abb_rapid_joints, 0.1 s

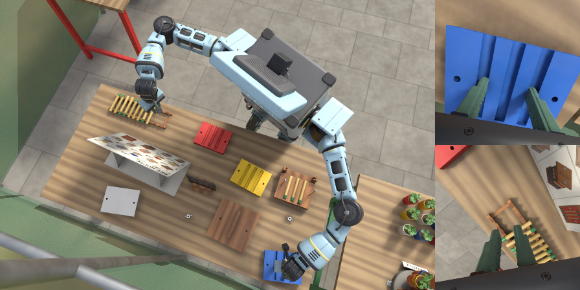R joints 120 74 -97 112 -85 93 -52, 417 -398 219, 0 0 -100, 100 0 0, 20. L joints 108 58 -118 67 -78 63 -137, 520 518 35, 1 -1 -100, -60 80 -1, 56. Torso joints 470. Base. Camera 653 298 1540, -22 -25 -94, -70 72 -3
T_ROB_R: MoveAbsJ [120.1,74.1,-97.2,112.3,-85.3,93.0,-52.1], vmax, fine, tool0;
T_ROB_R: g_MoveTo 19.7;
T_ROB_L: MoveAbsJ [107.7,58.1,-118.2,67.1,-78.0,63.1,-136.9], vmax, fine, tool0;
T_ROB_L: g_MoveTo 55.6;
Set_torso [469.7];
Set_base [0.0,0.0,0.0];

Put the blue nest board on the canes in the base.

T_ROB_R: MoveAbsJ [120.1,74.1,-97.2,112.4,-85.4,93.0,-52.1], vmax, fine, tool0;
T_ROB_L: MoveAbsJ [111.0,59.9,-117.9,70.6,-79.4,65.9,-135.0], vmax, fine, tool0;
T_ROB_L: g_MoveTo 45.6;
Set_base [-0.2,0.0,0.0];
